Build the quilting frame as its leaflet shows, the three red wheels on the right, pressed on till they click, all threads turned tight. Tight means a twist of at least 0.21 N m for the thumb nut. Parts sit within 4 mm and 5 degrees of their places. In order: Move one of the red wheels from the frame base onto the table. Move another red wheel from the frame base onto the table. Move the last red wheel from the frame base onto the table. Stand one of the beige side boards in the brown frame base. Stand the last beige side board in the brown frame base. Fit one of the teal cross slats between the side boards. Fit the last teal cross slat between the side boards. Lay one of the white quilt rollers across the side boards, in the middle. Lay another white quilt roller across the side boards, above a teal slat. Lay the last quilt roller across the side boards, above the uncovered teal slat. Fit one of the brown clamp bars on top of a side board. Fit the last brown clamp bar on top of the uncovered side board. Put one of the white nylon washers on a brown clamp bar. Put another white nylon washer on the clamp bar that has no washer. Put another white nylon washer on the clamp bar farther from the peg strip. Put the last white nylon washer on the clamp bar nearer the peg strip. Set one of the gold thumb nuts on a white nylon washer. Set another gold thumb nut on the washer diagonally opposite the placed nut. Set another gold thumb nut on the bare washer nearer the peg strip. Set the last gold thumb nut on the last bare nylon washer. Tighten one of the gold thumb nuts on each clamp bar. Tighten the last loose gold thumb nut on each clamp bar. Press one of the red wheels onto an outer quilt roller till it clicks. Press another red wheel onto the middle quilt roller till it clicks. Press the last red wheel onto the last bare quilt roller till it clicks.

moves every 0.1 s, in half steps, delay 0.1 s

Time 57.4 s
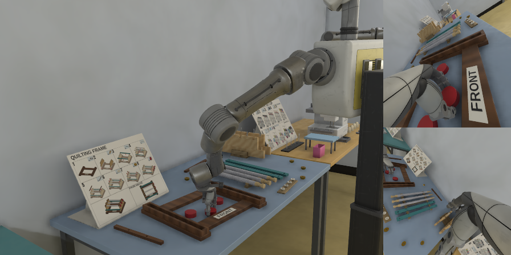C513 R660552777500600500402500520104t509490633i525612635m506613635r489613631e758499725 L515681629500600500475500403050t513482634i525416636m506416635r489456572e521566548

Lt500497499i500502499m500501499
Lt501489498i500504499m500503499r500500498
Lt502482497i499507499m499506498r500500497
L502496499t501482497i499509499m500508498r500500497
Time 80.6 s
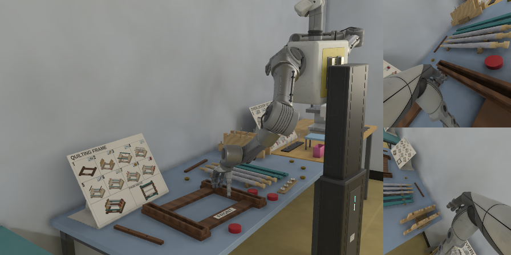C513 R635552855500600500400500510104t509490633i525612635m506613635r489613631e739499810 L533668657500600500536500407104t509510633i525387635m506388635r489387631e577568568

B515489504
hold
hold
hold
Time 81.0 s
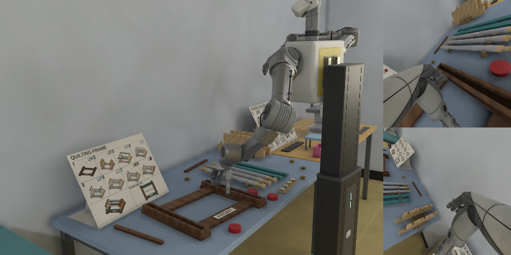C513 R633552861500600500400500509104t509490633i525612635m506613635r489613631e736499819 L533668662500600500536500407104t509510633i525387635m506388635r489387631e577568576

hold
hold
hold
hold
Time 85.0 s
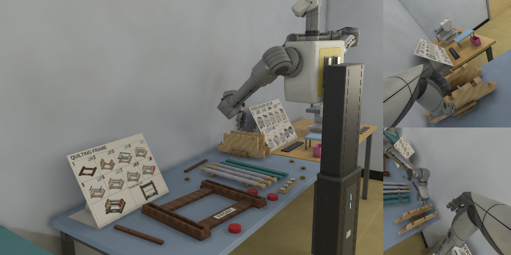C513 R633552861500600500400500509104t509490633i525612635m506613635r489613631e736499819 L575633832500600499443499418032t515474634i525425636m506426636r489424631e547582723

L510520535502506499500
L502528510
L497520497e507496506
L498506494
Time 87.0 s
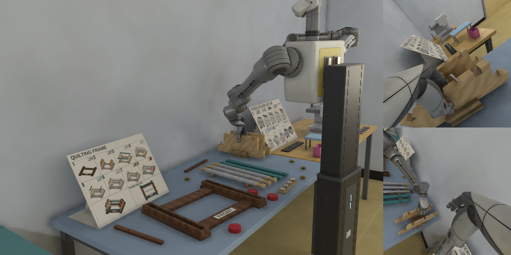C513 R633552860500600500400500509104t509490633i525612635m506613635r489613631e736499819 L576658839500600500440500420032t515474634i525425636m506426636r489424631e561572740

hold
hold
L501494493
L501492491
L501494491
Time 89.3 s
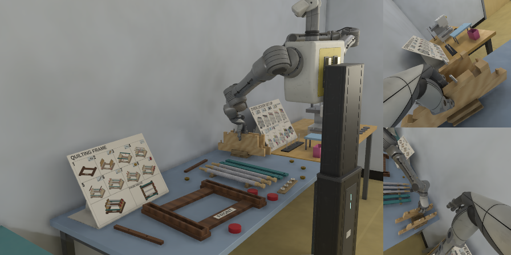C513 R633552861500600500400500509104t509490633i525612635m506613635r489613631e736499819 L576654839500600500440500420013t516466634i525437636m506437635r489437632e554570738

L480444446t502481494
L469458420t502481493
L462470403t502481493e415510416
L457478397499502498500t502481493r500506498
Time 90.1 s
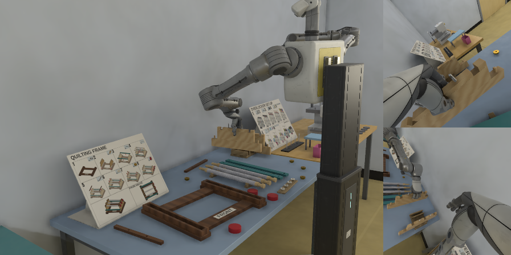C513 R633552860500600500400500509104t509490633i525612635m506613635r489613631e736499819 L564639808499600501439500421013t516466634i524437635m506437635r488439632e521569707

L455488393497502499500t501481494i499510497
L454490394t501481494
L454490395t501481494r500506497
L456490395499502498500t501481494
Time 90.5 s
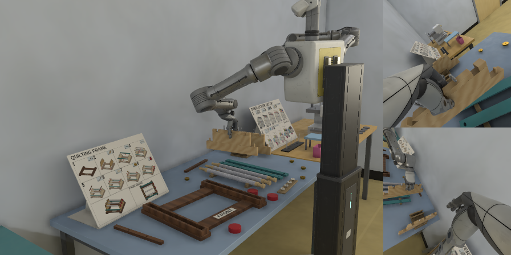C513 R633552860500600500400500509104t509490633i525612635m506613635r489613631e736499819 L555637786499600501438500422013t516466634i524437635m506437635r488439632e511567686

L456490395500504500500t501481494e469462411
L454492394t501480494r501505498e474456411
L454492395t501481494
L454494394497502499500t501480494
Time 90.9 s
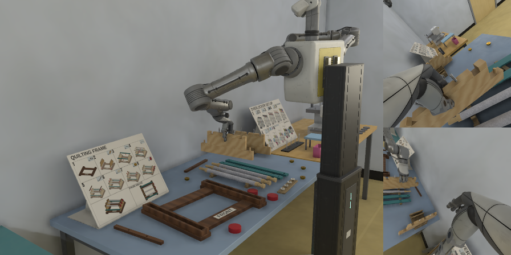C513 R633552860500600500400500509104t509490633i525612635m506613635r489613631e736499819 L546636765499600501437500423013t516466634i524437636m506437635r488439632e505560666

L454494395t501481494
L454494395t501481494m500503499
L454494394500502500500t501481494
L454494394500504500500t501481494
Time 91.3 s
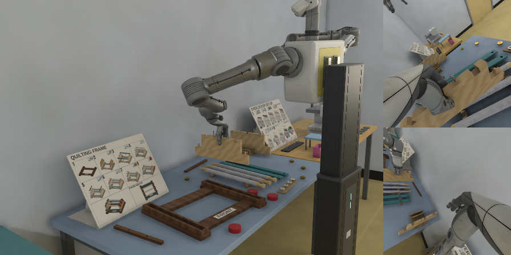C513 R633552860500600500400500509104t509490633i525612635m506613635r489613631e736499819 L537635743500600500436500423013t516466634i524437636m506437635r489439632e503551646

L454494395t501481494
L454496395t501481494
L454496395498502501500t501481494
L454494395t501481494
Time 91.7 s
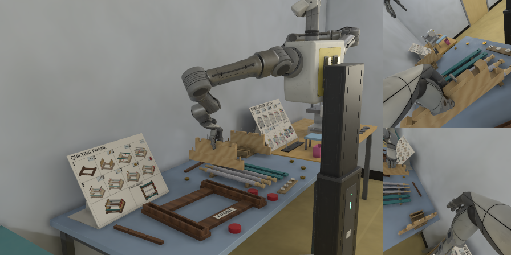C513 R633552860500600500400500509104t509490633i525612635m506613635r489613631e736499819 L527635722500600501435501424014t516466634i524437636m506437635r489439632e505539629

L454494395t500481494
L455496397500502500500t500481494
L454498395t500481494r500506497
L453496396497504499500t500481494e519464462
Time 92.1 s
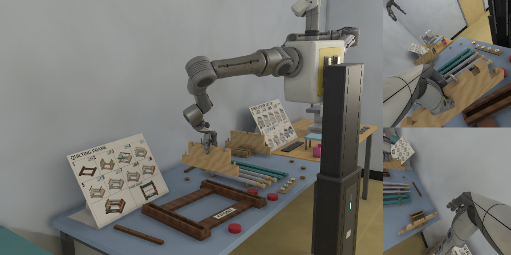C513 R633552860500600500400500509104t509490633i525612635m506613635r489613631e736499819 L518634700499600501434500425013t516466634i524437636m506437635r489439632e510528617

L453496396t500481494e516468472
L453496398t500481494r500505498e517472473
L454498395500502500500t500481494e519478473
L454498395t500481494e517478478
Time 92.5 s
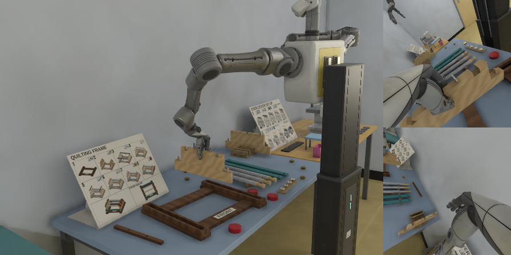C513 R633552860500600500400500509104t509490633i525612635m506613635r489613631e736499819 L508634679500600500433500426013t516466634i524437636m506437635r489439632e515521609

L457498397t500481494
L455498397498502501500t500481494
L455500397t500481494
L455500397498502501500t500481494
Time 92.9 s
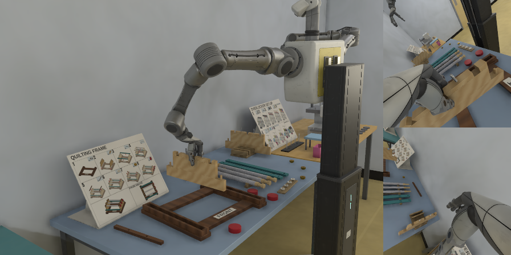C513 R633552860500600500400500509104t509490633i525612635m506613635r489613631e736499819 L499635657500600501432501427013t516466634i524437636m506437635r489439632e518517604

L457502397t500481494
L457504397498502501500t500481494
L458506398498502501500t500481494
L456506399498502501500t500481494
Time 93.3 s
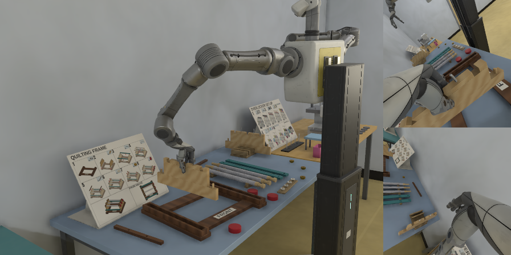C513 R633552860500600500400500509104t509490633i525612635m506613635r489613631e736499819 L489636635500600501431501428013t516466634i524437636m506437635r489439632e520518602

L456508399498502501500t500481494e490538508
L461516406498502501500t500481494
L465522421499502503500t500481494
L477528445t500481494r500506497e500564506
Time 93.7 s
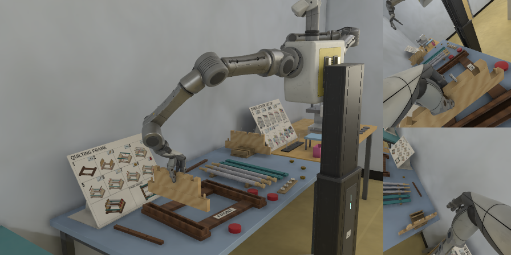C513 R633552860500600500400500509104t509490633i525612635m506613635r489613631e736499819 L480639615500600501430501429013t516466634i524437636m506437635r489439632e518527603

L490532472t500481494e505558502
L501528491t500481494e504544500
L504514500t500481494r500505498
Lt500481494
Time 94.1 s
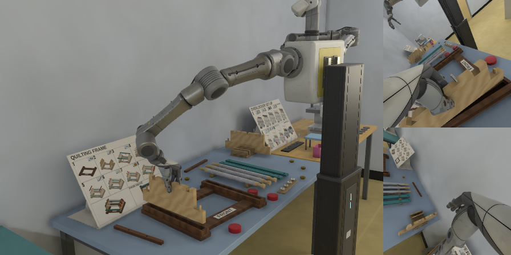C513 R633552860500600500400500509104t509490633i525612635m506613635r489613631e736499819 L477646607500600501429501429013t516466634i524437636m506437635r489439631e519539604

Lt500481494
Lt499481494
Lt499481494
Lt499481494
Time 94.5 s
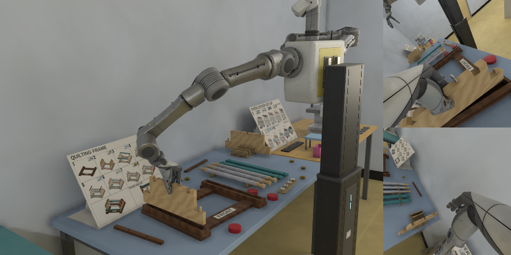C513 R633552860500600500400500509104t509490633i525612635m506613635r489613631e736499819 L477646607500600500429500429013t516466634i524437636m506437635r488439632e519540604

L503496503t499481494
L504496505t499481494
Lt499481494
L503494501t499481494
Lt499481494
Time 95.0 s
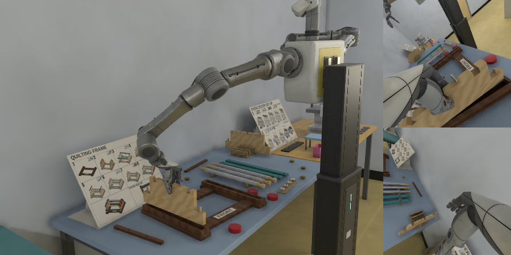C513 R633552860500600500400500509104t509490633i525612635m506613635r489613631e736499819 L477647608500600500429500429013t516466634i524437636m506437635r488439632e519539604

Lt499481494
L504496500501506502500t499481494
L506500500501512502500t499481494
L506504500502514504500t499481494
L504506498t499481494
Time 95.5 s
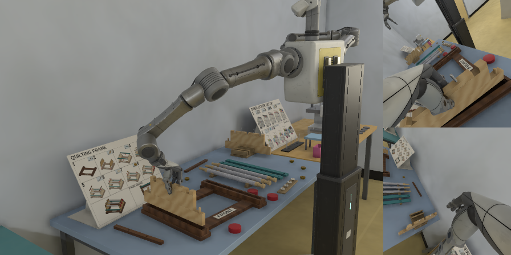C513 R633552860500600500400500509104t509490633i525612635m506613635r489613631e736499819 L477647608499600501427500431013t516466634i524437636m506437635r488439632e519540604

L504508498500502500500t499481494
L504512498t499481494
L504512500497500499500t499481494
L504508500t499481494
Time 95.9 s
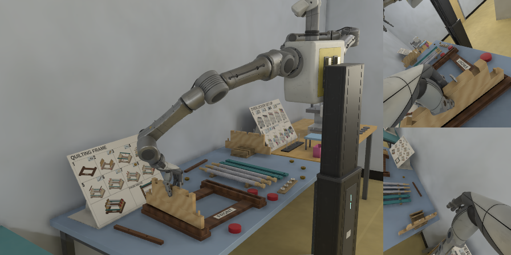C513 R633552860500600500400500509104t509490633i525612635m506613635r489613631e736499819 L477650607499600501424500435013t516466634i524437636m506437635r488439632e519543605

L503506501497500499500t499481494
L501510502497500497500t499481494
L501510502t499481494
L501510502t498481494
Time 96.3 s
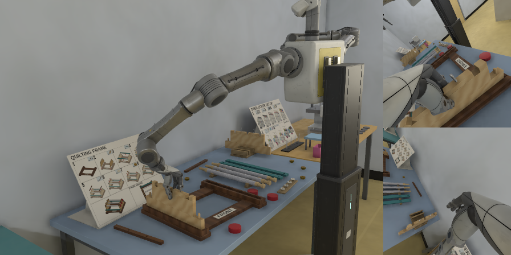C513 R633552860500600500400500509104t509490633i525612635m506613635r489613631e736499819 L477653607500600499424500435013t516466634i524437636m506437635r488439632e519547607

L501504502498500501500t498481494
Lt498481494
Lt498481494
Lt498481494
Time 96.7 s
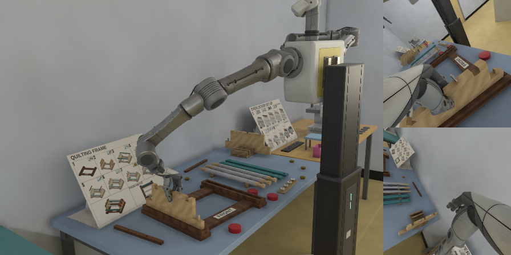C513 R633552860500600500400500509104t509490633i525612635m506613635r489613631e736499819 L477655608501600498424500435013t516466634i524437636m506437635r488439632e518549609

Lt498481494
L502498499t499490497i500505498m500501499r500503499
Lt500499500i500501500m500501500r500501500
Lt500501500i500499500m500499500r500499500
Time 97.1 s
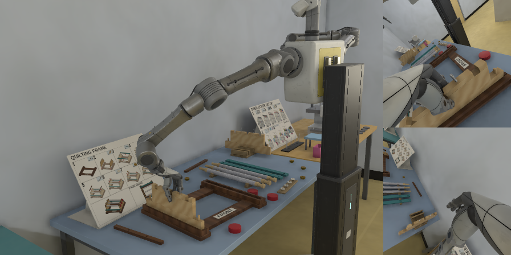C513 R633552860500600500400500509104t509490633i525612635m506613635r489613631e736499819 L477655608501600498424499435014t516467634i525436636m506437635r488439632e518549609

hold
Lt500500499i500499500m500499500r500499500
Lt500501500i500499500m500498500r500498500
Lt499504500i500495500m500495500r500495500
Lt499507500i500490500m500491500r500490499
Lt499505500i500492500m500492500r500490500
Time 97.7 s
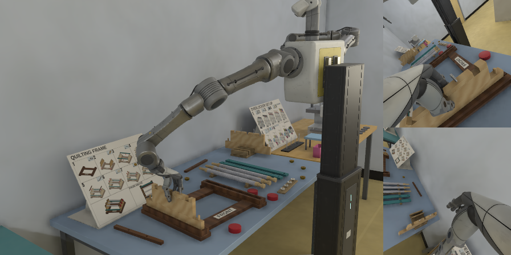C513 R633552860500600500400500509104t509490633i525612635m506613635r489613631e736499819 L477655608501600498424499435019t515469634i525434636m506435635r488436632e518549609

R504500498t500501500i500499500m500499500r500499500 Lt500501500r500492500
R495512498500496500500t501505501i500495501m500495500r500495500 Lm500498500
R486530497500490500500t501508500i500492500m500492500r500492500 L503496501r500499500
R472554496500480500500t501509500i500491500m500490500r500490500 L503482501
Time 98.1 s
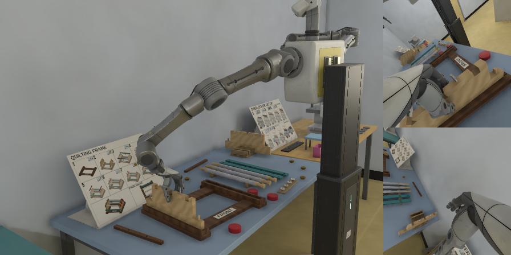C513 R632553860500600500400500508103t509492633i525610635m506611635r489611631e736500820 L477655607501600498424499435032t515474634i525425636m506426635r488425632e518549609

R462574496500472500500t502510500i500491500m500489500r500490500 L503462501
R454586493500468500500t502510500i500491500m500489500r500490500 L502442499
R452590494500468500500t502510500i500490500m500489500r500489500 L503432501
R449592493501468502500t502510500i500489500m500490500r500489500 L505428507
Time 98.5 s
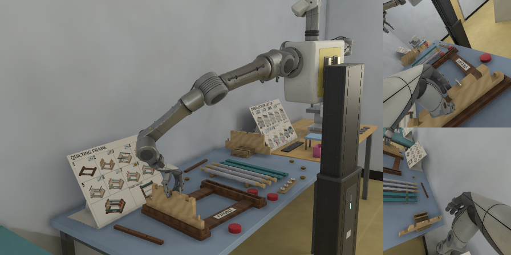C513 R624567859500600500401500490077t511505634i525597636m506597635r489598631e729516828 L477649608500600498424499435032t515473634i525425636m506426635r488425632e519542606

R449592493501466502500t502511500i500489500m500490500r500489500 L504428520e500430489
R449592493500466500500t502511500i500489500m500489500r500490500 L505428543502496499500
R448592495500466500500t502510501i500489500m500489500r500490500 L504428568502490499500
R448592495501466502500t501509501i500495500m500495500r500495500 L506432582501484497500
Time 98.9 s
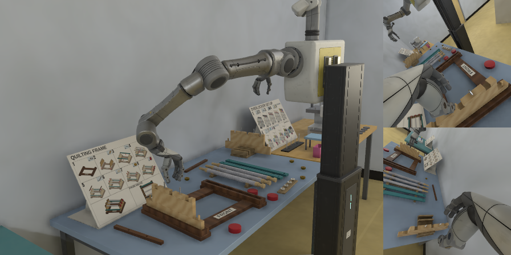C513 R614584858500600500405500469053t513516634i525585636m506586635r489586631e716534834 L477636611500600498424499435032t515473634i525425636m506426635r488425632e519527602

R449592497503468501500t500502500i500495500m500495500r500495500 L505432589502480499500
R451592497503468501500t500503500r500496500e417562509 L505434591502476499500
R453590496503466501500t500505499i500496500m500498500r500497500e412554506 L503436592502474499500
R455592497500466500500t500501500i500499500m500499500r500499500 L503436592502474499500
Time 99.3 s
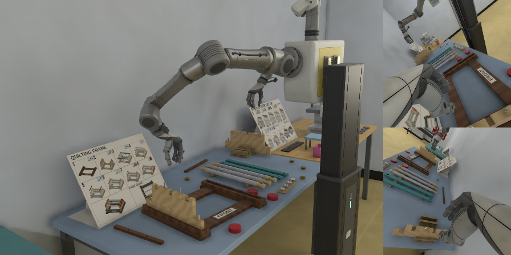C513 R601606857500600499417500444035t514525634i525576636m506576635r489576631e699549837 L478621630501600498434499425032t515473634i525425636m506426635r488425632e521513601

R455594497500468500500t500501500 L503436592502476499500
R462594498503468501500t500499500 L503434592503476501500
R471590499503470501500 L502434592503474501500
R485572500503480501500 L503434590503474501500
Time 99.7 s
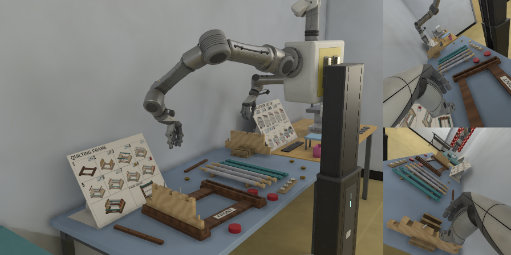C513 R592627856500600499433499426032t515527634i525574636m506575635r489575631e681560836 L478608650501600498449499414032t515473634i525425636m506426635r488425632e523504601

R496550500502492499500 L505432589502476499500
R504526498 L504430587502476499500
L503428585503474501500
L505426585503474501500
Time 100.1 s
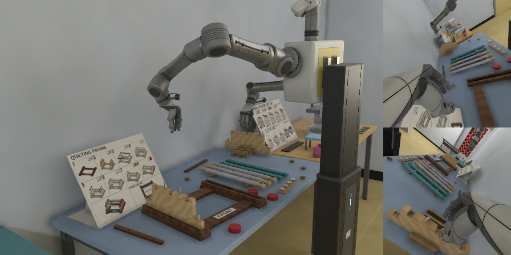C513 R589638856500600499440500420032t515527634i525575636m506575635r489575631e672565833 L478594668501600498465499406032t515473634i525425636m506426635r488425632e524498602

L505424585503476501500
L505424580503476501500
L504422578503476501500
L507418575501474502500
